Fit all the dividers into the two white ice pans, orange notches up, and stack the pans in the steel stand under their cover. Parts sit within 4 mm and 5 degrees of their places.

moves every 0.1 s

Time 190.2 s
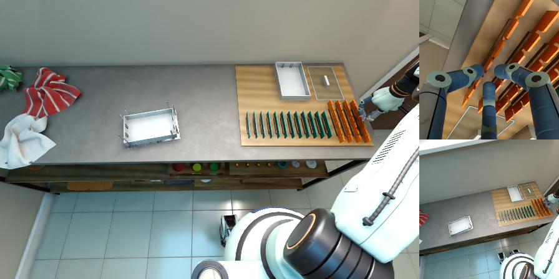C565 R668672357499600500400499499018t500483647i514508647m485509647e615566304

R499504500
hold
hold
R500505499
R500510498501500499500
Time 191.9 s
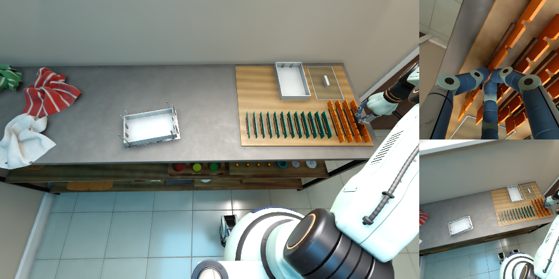C565 R668676357500600501400500498000t500492646i506505645m496505646e616568304

R496469500i470481471m530480470
R491458500500501500500
R477459500500504500500
R463468500499507500500
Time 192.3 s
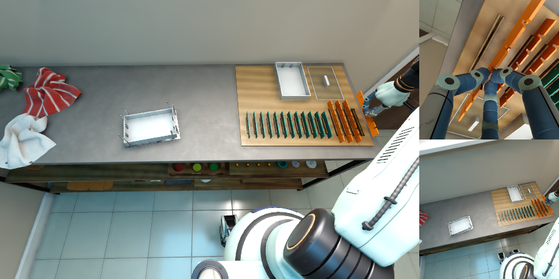C565 R663661357501600501400501501000t500492646i506505645m496505646e610555302

R453479500499508500500
R449489500500509500500
R447495499500509500500
R446498499500509501500
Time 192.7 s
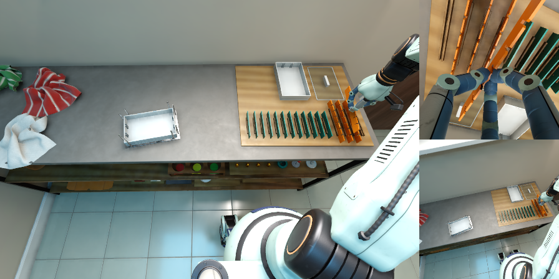C565 R644655357502600501401502513000t500492646i506505645m496505646e597541300

R447500500500509501500
R447500500499509500500
R447500500499509500500
R447499500500509501500
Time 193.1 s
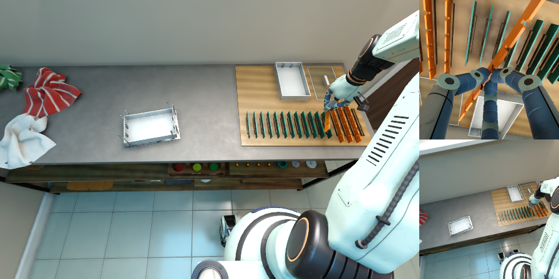C565 R617654356502600501404502528000t500492646i506505645m496505646e585533300

R447499499500509501500
R447500499500510500500
R446500500500510500500
R447500500500509501500
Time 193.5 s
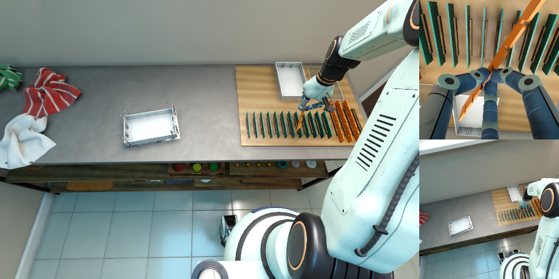C565 R594654356502600501409502542000t500492646i506505645m496505646e573529299

R447500500500509501500
R447500500500509500500
R446499500500509500500
R447499500500509501500
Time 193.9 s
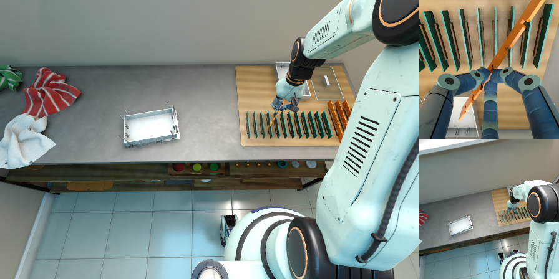C565 R573654356503600501415502553000t500492646i506505645m496505646e562526298

R447500499500509501500
R447500499501509500500
R447500500501509500500
R446500500500509501500
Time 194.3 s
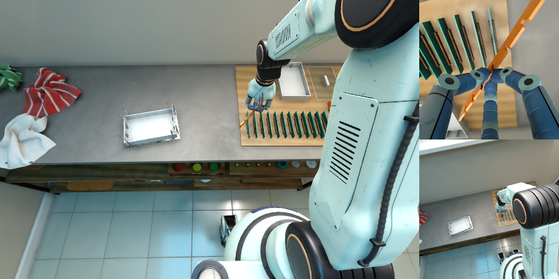C565 R546654355503600502425501566000t500492646i506505645m496505646e551526297

R447500500500509501500
R447500500500510500500
R447500500500510500500
R446500500501509501500
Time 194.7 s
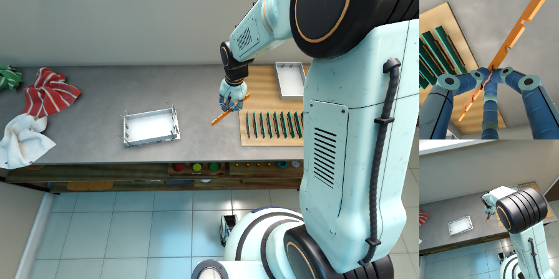C565 R522654355504600501435501576000t500492646i506505645m496505646e539529298

R447500499501509501500
R448500499500509501500
R447500500500509501500
R446500500501509500500
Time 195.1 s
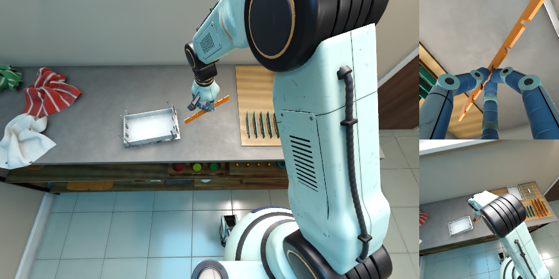C565 R498654355503600501447501585000t500492646i506505645m496505646e528533298

R447500500501509500500
R447500500500509501500
R446500500500509501500
R447500500501509500500
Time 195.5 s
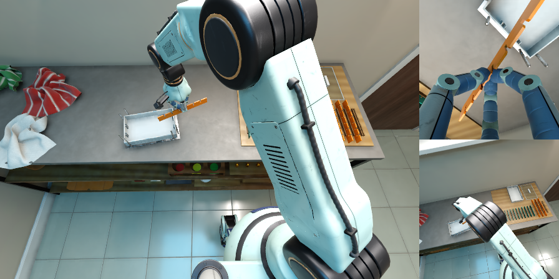C565 R474654354504600501459500591000t500492646i506505645m496505646e515540298

R447500499501509500500
R447501499501509501500
R447503500501509501500
R449507500501509501500
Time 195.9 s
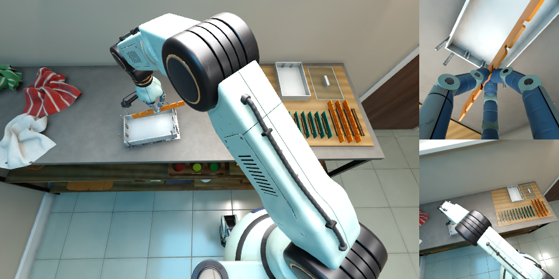C565 R451654354504600502472500596000t500492646i506505645m496505646e503552298

R460518500500507501500
R475528500500504500500
R489527500
R497520500501500501500
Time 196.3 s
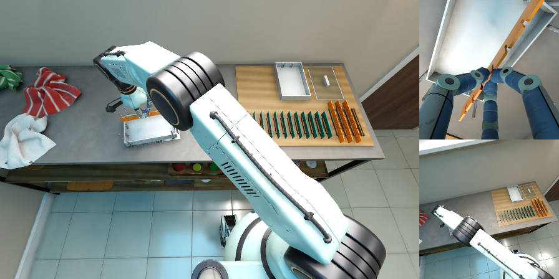C565 R439664353505600501479500598000t500492646i506505645m496505646e494567299

R500510501
hold
R500501500
hold
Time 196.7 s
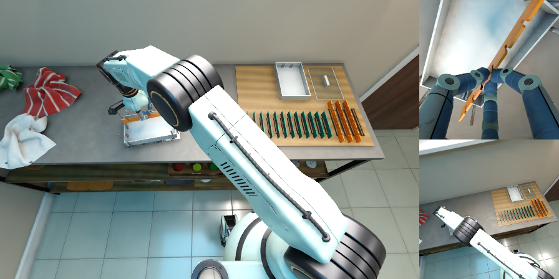C565 R438667354504600502479499598000t500492646i506505645m496505646e494568299

hold
hold
R501502500499501500500
R502505499498502499500
R501507499
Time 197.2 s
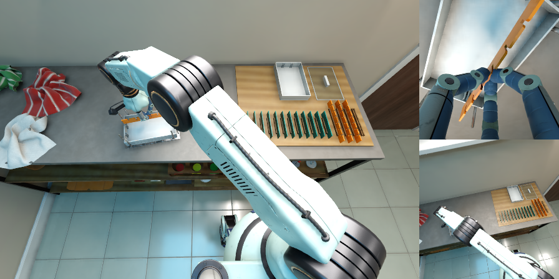C565 R439668353504600500481501598000t500492646i506505645m496505646e494569300

R500506500
R499505500
R499505500
R499507500500500502500
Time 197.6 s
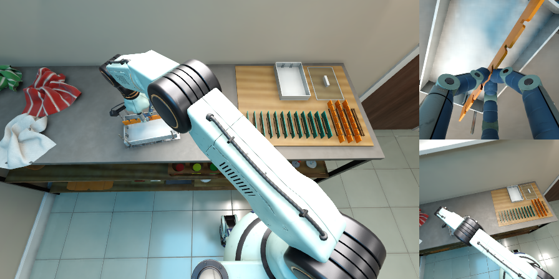C565 R438671353505600500481501598000t500492646i506505645m496505646e493571300

R500509500499500503500
R501509500499500503500
R501509500
R501508500500500501500
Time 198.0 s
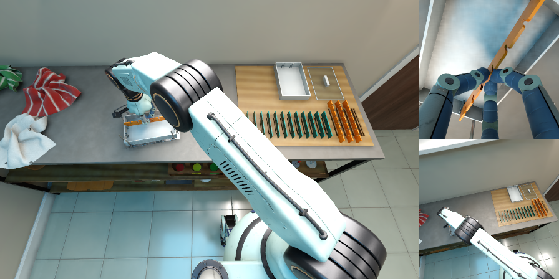C565 R438674353501600499481501598000t500492646i506505645m496505646e494572301

R501507500500500501500
R500506500
R500505500
R500503500
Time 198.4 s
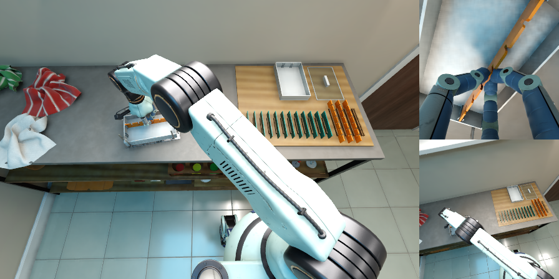C565 R439677353500600499481501598000t500493646i506505645m496505646e494573302

hold
hold
Rt500515491i483489488m517489487
R500499500t500499500i499500500m501500500
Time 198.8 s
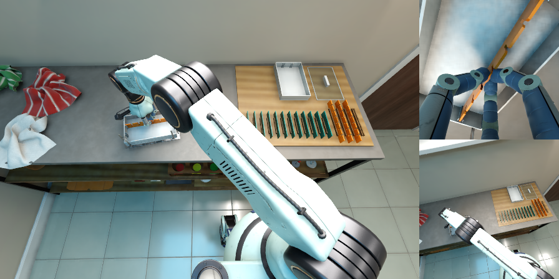C565 R439677353500600499481501598000t500492647i506505645m495505646e494573302

Rt500498500i502501500m498501500
R500500500t500496500i503502500m497502500
Rt500493500i506502500m493503500
R500499500t500493499m492502500
